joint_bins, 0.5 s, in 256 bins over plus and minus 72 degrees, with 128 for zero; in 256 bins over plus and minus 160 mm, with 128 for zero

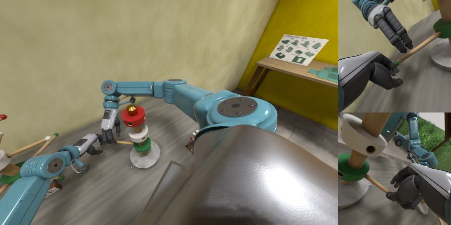R joints 72 42 -68 73 118 -87 -87, 479 -203 145, -10 14 -98, -38 91 17, 25, tips 15 27 124, 22 67 125, 4 67 125. L joints 60 1 -65 68 56 -43 -7, 534 -146 97, 6 -26 -96, -47 84 -26, 20, tips 15 -29 124, 20 -64 125, 4 -64 125. Torso joints 295. Base. Head -60 44. Camera 117 -70 594, 36 -62 -69, -87 -50 0

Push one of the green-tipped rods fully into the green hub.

128 130 129 130 128 128 129 67 128 128 128 128 128 128 128 127 128 129 128 129 126 131 128 125 51 128 128 128 129 128 129 128 128 128 128 128 128 128 128 128
